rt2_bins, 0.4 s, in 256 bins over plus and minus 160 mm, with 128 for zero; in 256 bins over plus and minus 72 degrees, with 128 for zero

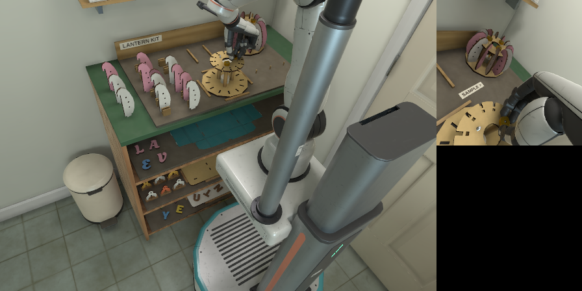R 563 -114 1009, 1 1 -100, 31 -95 -1, 14, tips 21 48 176, 34 85 178, 9 83 177, -14 57 90, -30 56 81. Base. Camera -336 526 1699, 55 -37 -75, -49 -87 7

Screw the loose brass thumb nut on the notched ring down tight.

0 129 128 128 128 128 46 255 128 128 128 128 128 128 128 129 128 127 129 123 128 129 124 128 128 128
